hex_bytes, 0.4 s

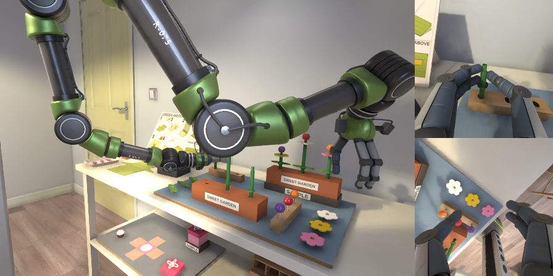R 345 168 537, 0 100 0, 9 0 -100, 79, tips 0 -49 146, 12 47 147, -12 47 147. L 41 253 1031, 55 7 83, 83 0 -56, 7, tips 0 13 146, 12 -12 147, -12 -12 147. Camera 1114, 0 16 99, 100 -3 0

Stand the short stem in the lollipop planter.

8008008008008008005E580080080080080080080080080094D8017EF800800800FFF80080080080080E80180080C7FD
